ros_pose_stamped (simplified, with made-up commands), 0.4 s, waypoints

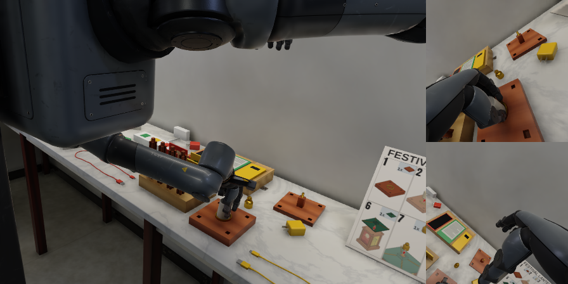R 552 -119 502, 0 0 -100, 100 0 0, 96, tips 17 -13 122, 29 106 123, 6 107 125, -18 107 121. L 455 -128 58, 3 1 -100, -99 -16 -3, 23, tips 16 -25 123, 25 -60 123, 6 -69 124, -14 -43 56. Base. Camera -208 -432 537, 81 47 -36, 53 -84 10
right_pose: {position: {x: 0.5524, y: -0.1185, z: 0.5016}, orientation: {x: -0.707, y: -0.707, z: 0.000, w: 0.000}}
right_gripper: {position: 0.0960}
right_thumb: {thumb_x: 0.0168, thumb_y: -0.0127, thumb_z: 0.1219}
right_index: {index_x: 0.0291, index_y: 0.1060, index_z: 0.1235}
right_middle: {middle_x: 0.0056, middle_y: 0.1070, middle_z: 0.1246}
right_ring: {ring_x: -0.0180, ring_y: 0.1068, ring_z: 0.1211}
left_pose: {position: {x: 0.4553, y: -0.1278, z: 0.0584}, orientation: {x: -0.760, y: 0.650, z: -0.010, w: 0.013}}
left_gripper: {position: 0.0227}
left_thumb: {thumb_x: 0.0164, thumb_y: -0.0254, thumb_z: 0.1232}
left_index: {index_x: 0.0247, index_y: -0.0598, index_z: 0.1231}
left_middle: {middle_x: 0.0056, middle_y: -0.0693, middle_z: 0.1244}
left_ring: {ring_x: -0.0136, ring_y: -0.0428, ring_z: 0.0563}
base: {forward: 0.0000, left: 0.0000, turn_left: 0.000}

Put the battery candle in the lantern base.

right_pose: {position: {x: 0.5524, y: -0.1185, z: 0.5015}, orientation: {x: -0.707, y: -0.707, z: 0.000, w: 0.000}}
left_pose: {position: {x: 0.4547, y: -0.1279, z: 0.0566}, orientation: {x: -0.760, y: 0.650, z: -0.010, w: 0.013}}
left_gripper: {position: 0.0074}
left_thumb: {thumb_x: 0.0164, thumb_y: -0.0342, thumb_z: 0.1214}
left_index: {index_x: 0.0247, index_y: -0.0598, index_z: 0.1241}
left_middle: {middle_x: 0.0056, middle_y: -0.0604, middle_z: 0.1216}
left_ring: {ring_x: -0.0134, ring_y: -0.0424, ring_z: 0.0565}
